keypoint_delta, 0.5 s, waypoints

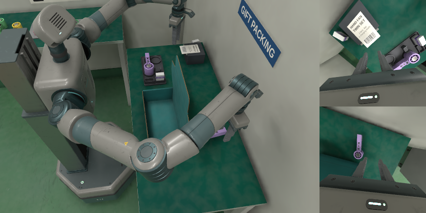R 250 767 452, 0 100 -1, 28 -1 -96, 44. L 98 851 1147, -1 100 -1, -43 -2 -90, 39. Base. Camera 977, 0 80 60, 100 0 0

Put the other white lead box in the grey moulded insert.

R500500500500500500500500499 L622532580546500499461498505 B500500500
